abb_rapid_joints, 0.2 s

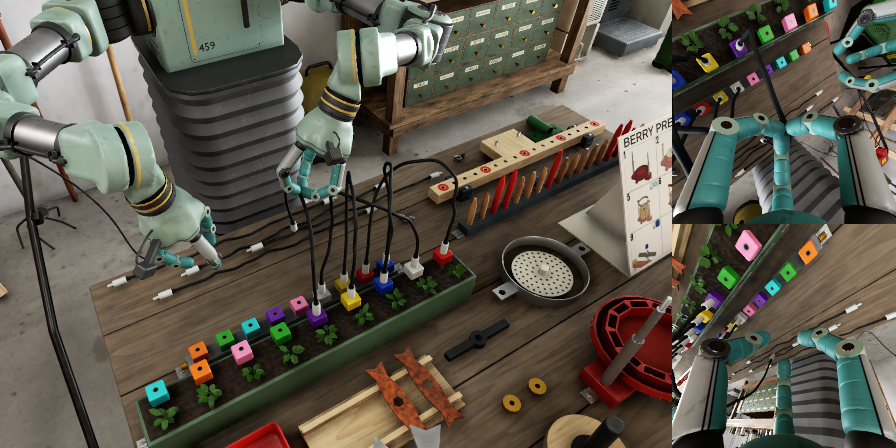R joints 93 43 -91 82 -105 101 -12, 549 -232 223, -7 27 -96, -95 -31 -2, 37, tips 0 -26 146, 23 13 146, -23 13 146. L joints 85 16 -73 83 -115 95 -48, 546 -56 271, 0 -47 -88, 8 -88 47, 2, tips 0 11 132, 6 -4 132, -5 -6 131. Torso joints 371. Base. Camera 1109 -311 802, -62 36 -70, 50 86 0
T_ROB_R: MoveAbsJ [92.6,43.5,-91.1,82.5,-104.7,101.4,-11.6], vmax, fine, tool0;
T_ROB_R: g_MoveTo 36.7;
T_ROB_R: Set_thumb [0.0,-26.4,146.2];
T_ROB_R: Set_index [23.1,13.3,146.3];
T_ROB_R: Set_middle [-22.6,13.0,146.3];
T_ROB_L: MoveAbsJ [85.1,15.7,-72.6,82.5,-114.5,95.0,-48.2], vmax, fine, tool0;
T_ROB_L: g_MoveTo 1.6;
T_ROB_L: Set_thumb [0.0,11.0,132.2];
T_ROB_L: Set_index [6.1,-4.1,131.6];
T_ROB_L: Set_middle [-5.0,-6.1,131.3];
Set_torso [371.2];
Set_base [0.0,0.0,0.0];

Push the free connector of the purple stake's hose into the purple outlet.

T_ROB_R: MoveAbsJ [91.7,52.3,-90.1,97.5,-104.4,101.6,-3.0], vmax, fine, tool0;
T_ROB_R: Set_thumb [0.0,-26.5,146.2];
T_ROB_R: Set_index [23.0,12.8,146.2];
T_ROB_R: Set_middle [-23.4,13.1,146.3];
T_ROB_L: MoveAbsJ [84.6,14.5,-71.6,81.6,-115.9,96.1,-36.1], vmax, fine, tool0;
T_ROB_L: g_MoveTo 0.0;
T_ROB_L: Set_thumb [0.0,4.0,127.8];
T_ROB_L: Set_index [-1.2,1.0,125.6];
T_ROB_L: Set_middle [0.4,0.1,125.7];
